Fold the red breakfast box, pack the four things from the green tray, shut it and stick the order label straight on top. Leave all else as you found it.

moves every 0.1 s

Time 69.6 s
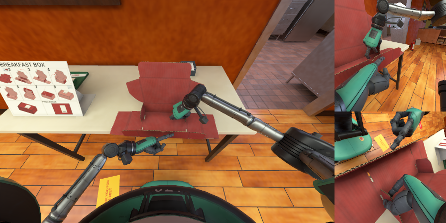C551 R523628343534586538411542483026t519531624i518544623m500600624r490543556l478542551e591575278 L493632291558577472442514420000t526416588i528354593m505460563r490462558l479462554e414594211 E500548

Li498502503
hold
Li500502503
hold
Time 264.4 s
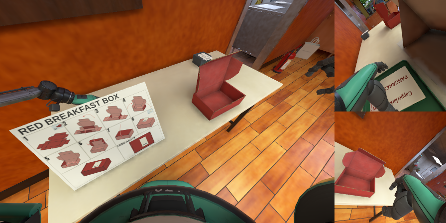C552 R618554322497595531492469595032t515515625i515579625m506544574r490540566l478539560e611578231 L402622345504600494415500448096t515524616i521383617m504382619r487381615l472384594e379537264 E500548

L502505498506501504500t500501499i500499499m500499499r500499499
L504510498511501507500
L503513498509501505500i500499500
L501514499
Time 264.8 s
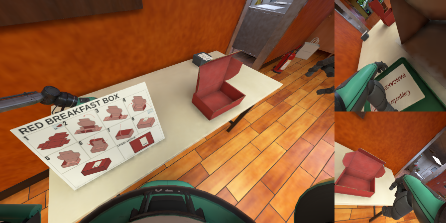C552 R618554322497595531492469595032t515515625i515579625m506544574r490540566l478539560e611578232 L403627345497600505414500449096t515525615i521381616m504381618r487381614l472384594e378537261 E500548

L500516500
L500515500
L500509500
hold
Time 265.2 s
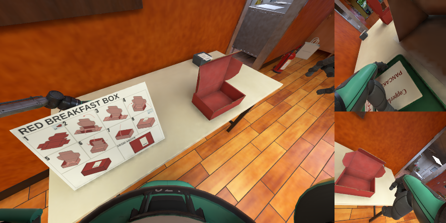C552 R618554322497595531492469595032t515515625i515579625m506544574r490540566l478539560e611578231 L403632345497600504414500449096t515525615i521382617m504381618r487380614l472384594e379540262 E500548

hold
hold
L500500500
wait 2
L501500500
hold
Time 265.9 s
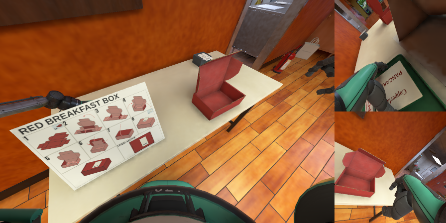C552 R618554322497595531492469595032t515515625i515579625m506544574r490540566l478539560e611578232 L403632345497600505414500449096t515525615i521382617m504381618r487380614l472384594e379540263 E500548

hold
hold
Lt500496503i500507504m500505504r500505503l500505504
Lt500495503
Lm500506504r500505503l500505504
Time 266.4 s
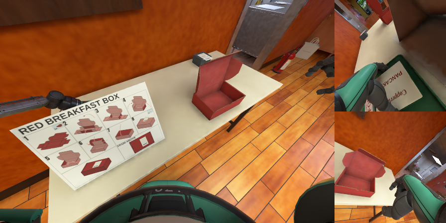C552 R618554322497595531492469595032t515515625i515579625m506544574r490540566l478539560e611578232 L403632345497600505414500449096t515522617i521387620m504385621r487385616l472389597e379540263 E500548

Lt500500501i500505503m500507503r500504503l500505503
Lt500503498i500504503m500506503r500504503l500505503
Li500505503m500506503r500504503l500505503
Li500505502m500505502r500505503l500504503
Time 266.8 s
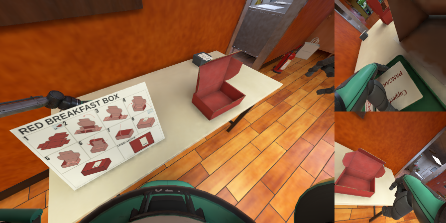C552 R618554322497595531492469595032t515515625i515579625m506544574r490540566l478539560e611578232 L403631345498600505414500449096t515524616i521391623m504391624r488389620l472394601e379540263 E500548

Li500502500m500506501r500506502
L499501500m500506501r500506501
Lr500505500
Li500498499m500503501r500506500l500501501
Li500498499m500505500r500506500
